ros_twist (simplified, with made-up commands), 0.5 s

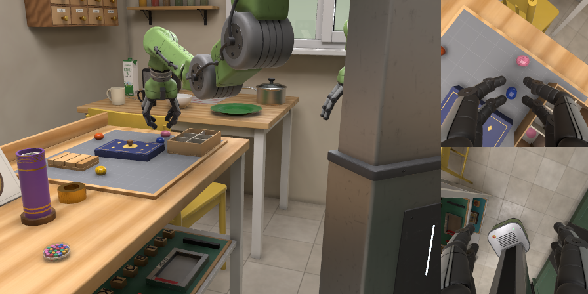R 368 -272 105, 4 2 -100, -40 -91 -3, 126, tips 18 -74 147, 18 74 147, -18 74 147, -18 -74 147. L 623 235 78, 34 -6 -94, -16 -99 1, 28, tips 18 22 146, 18 -22 147, -18 -22 146, -18 21 147. Base. Camera -620 578 377, 88 -38 -29, -40 -92 0

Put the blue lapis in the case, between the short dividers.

right_twist: {linear: {x: -0.001, y: 0.000, z: 0.001}, angular: {x: 0.00, y: 0.00, z: 0.00}}
right_gripper: {position: 0.126}
right_thumb: {thumb_x: 0.000, thumb_y: 0.000, thumb_z: 0.000}
right_index: {index_x: 0.000, index_y: 0.000, index_z: 0.000}
right_middle: {middle_x: 0.000, middle_y: 0.000, middle_z: 0.000}
right_ring: {ring_x: 0.000, ring_y: 0.000, ring_z: 0.000}
left_twist: {linear: {x: 0.012, y: 0.008, z: -0.012}, angular: {x: 0.01, y: 0.02, z: -0.02}}
left_gripper: {position: 0.028}
left_thumb: {thumb_x: 0.000, thumb_y: 0.000, thumb_z: 0.000}
left_index: {index_x: 0.000, index_y: 0.000, index_z: 0.000}
left_middle: {middle_x: 0.000, middle_y: 0.000, middle_z: 0.000}
left_ring: {ring_x: 0.000, ring_y: 0.000, ring_z: 0.000}
cmd_vel: {linear: {x: 0.000, y: 0.000}, angular: {z: 0.000}}
